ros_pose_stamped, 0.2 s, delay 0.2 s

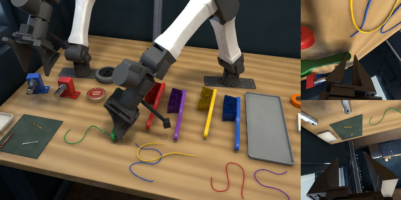R 301 -343 1022, 70 -14 -70, 20 98 1, 75. L 412 -69 883, 32 -58 -75, 91 -3 41, 19. Camera 930 80 1474, -76 -9 -65, -11 99 0
right_pose: {position: {x: 0.3006, y: -0.3427, z: 1.0221}, orientation: {x: 0.093, y: 0.916, z: -0.034, w: 0.388}}
right_gripper: {position: 0.0750}
left_pose: {position: {x: 0.4118, y: -0.0687, z: 0.8829}, orientation: {x: 0.715, y: 0.605, z: -0.069, w: 0.344}}
left_gripper: {position: 0.0190}

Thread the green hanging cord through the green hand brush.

right_pose: {position: {x: 0.3006, y: -0.3426, z: 1.0220}, orientation: {x: 0.093, y: 0.917, z: -0.034, w: 0.387}}
left_pose: {position: {x: 0.4117, y: -0.0693, z: 0.8684}, orientation: {x: 0.714, y: 0.607, z: -0.068, w: 0.343}}
